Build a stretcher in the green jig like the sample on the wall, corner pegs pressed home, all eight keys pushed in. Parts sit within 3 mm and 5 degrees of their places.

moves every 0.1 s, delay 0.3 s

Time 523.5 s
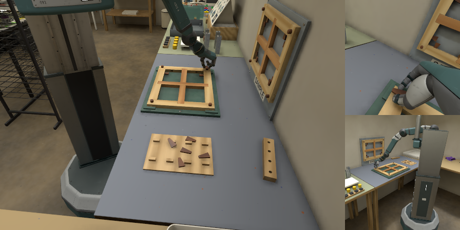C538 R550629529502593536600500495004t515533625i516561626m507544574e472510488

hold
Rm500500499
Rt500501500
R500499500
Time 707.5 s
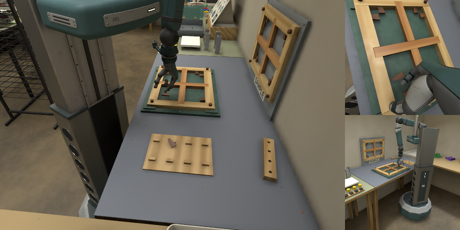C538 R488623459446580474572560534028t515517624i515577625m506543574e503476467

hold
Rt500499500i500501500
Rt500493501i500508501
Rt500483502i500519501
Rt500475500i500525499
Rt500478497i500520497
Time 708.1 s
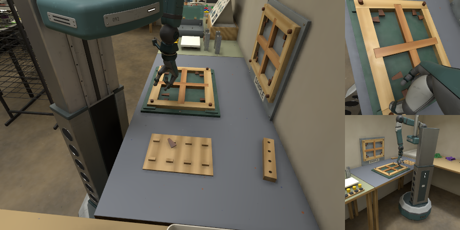C538 R488622459446580474572560534031t515516624i515579626m506543574e503475467

hold
hold
hold
Rt500499500
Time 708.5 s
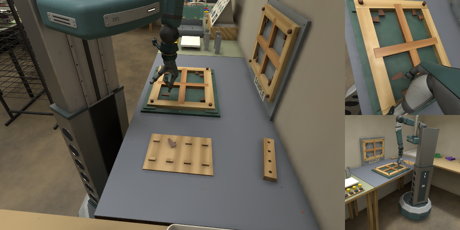C538 R488622459446580474572560534069t515490623i515604624m506543574e503475467

Rt500499500
R500500500500502500500t500513502i500488502
R500502500498509502500t500517500i500482498
R501503500496516503500t500515498i500484497
R501504501494523504500t500510492i500487487
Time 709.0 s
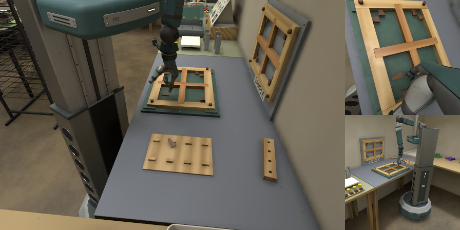C538 R488622459446580474572560534071t515488623i515605624m506543574e503475467

R501505502492527504500t501511485i501489485
R501505502491529503500t501510485i502490487
R501505502491529502500t501512489i502490494
R501505502490528502500t500509496i500497500
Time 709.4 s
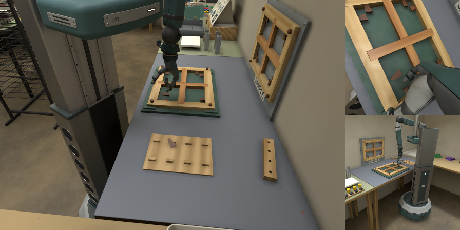C538 R488623460437576484575565510041t515507620i515582617m506543574e504477466

R501505503489528501500t500509498i500494498m500500498
R500505503488528500500t500503500i500496500m500501500
R500506503488528499500m500500501
R500506503487527498500t501500500m500500501
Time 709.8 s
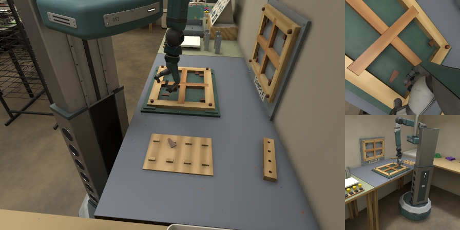C538 R488625461431572502568566469023t516521607i517573608m506543574e504479467

R500505503486527497500t501502500
R500505503486526496500t501509497i502490496m500500498
R501506503485526496500t500501499i500499499m500500499
R501506503484525495500i500502500m500500501
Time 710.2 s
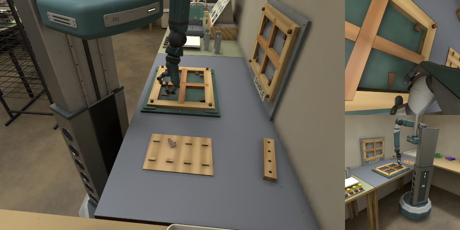C538 R489628463436575516549556433018t517523607i517569608m506544574e503483468

R501506503484525494500t500497501i499505502m500500501
R500506503483524492500t500499501
R500506503483523491500
R501505503483522491500
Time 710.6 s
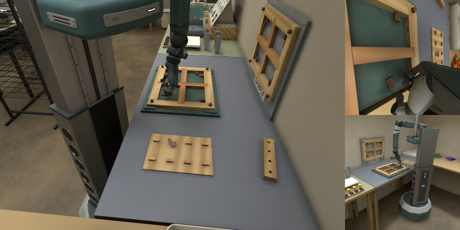C538 R490630465448583520521535409015t517526605i517567607m506544574e501488471

R501505503484520491500
R501504502488515492500
R501503501492510495500
R500501500495505498500
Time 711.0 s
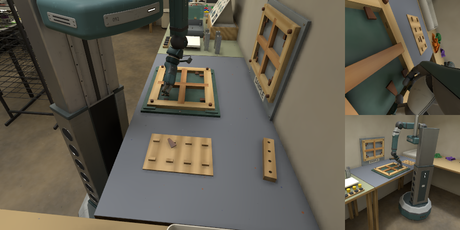C538 R491633466465593512491510401015t517525606i517568608m506544574e498494473

hold
R500500500
R500500500501500500500
hold
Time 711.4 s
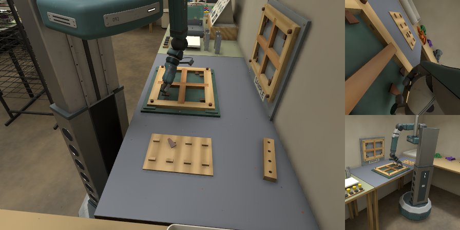C538 R491634466472596505479499402015t517526606i517568608m506544574e497497474

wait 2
R500501500
R500504500
R500507500
R500509500
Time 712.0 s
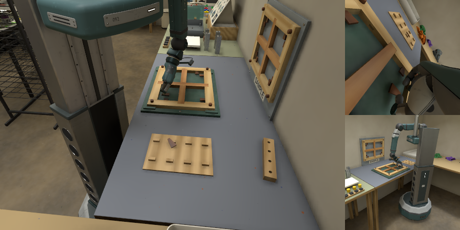C538 R491634466472596506479500402015t517526606i517568608m506544574e497497474

R500510500
R500507500
hold
hold
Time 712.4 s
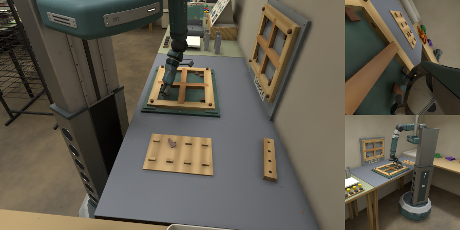C538 R491638466472596506479500402015t517526606i517568608m506544574e497501474

Rt500505500i500495500
hold
hold
Ri500495500
Rt500501500i500495500
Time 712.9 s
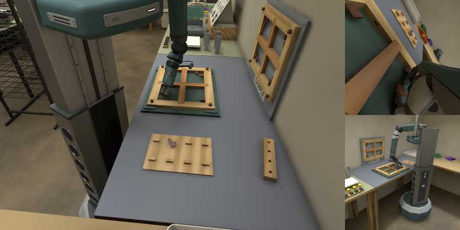C538 R491639466472596506479500402012t517527606i517566608m506544574e497501474

Rt500502500i500495500
Rt500503500i500495500
Rt500501500i500499500
Rt501501499i501498499
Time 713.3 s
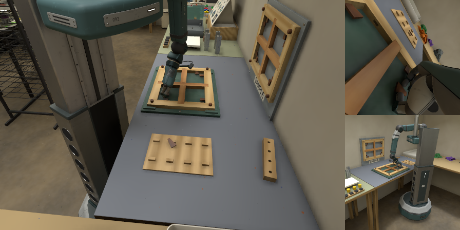C538 R491639466472596506479500402006t517531606i518561608m506543574e497501474

Rt501503497i501496497m500500497
Rt501502498i501497498
Rt500503499i500495498m500500497
R500501500t500503499m500500497
